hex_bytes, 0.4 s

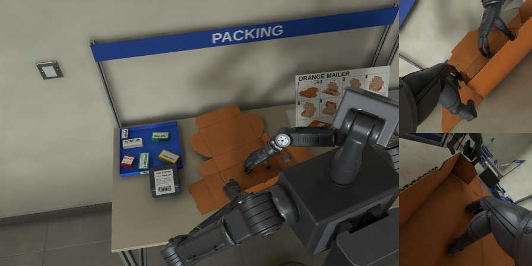R 186 1314 900, -3 100 0, -97 -3 -25, 81, tips 12 -11 103, 18 87 105, 3 90 105, -10 90 102, -23 88 86. L 73 1274 755, -5 98 20, 25 21 -95, 31, tips 13 -9 92, 13 -69 92, 5 -37 62, -8 -34 56, -18 -33 50. Base. Camera 1327, -4 76 65, 100 5 0

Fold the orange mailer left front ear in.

80080080080080080000080080080080080080080080080080080080080080080098180F7FF800800800C9680C7DC7E07F88217D98007FF80280080080E7F7801801800800800
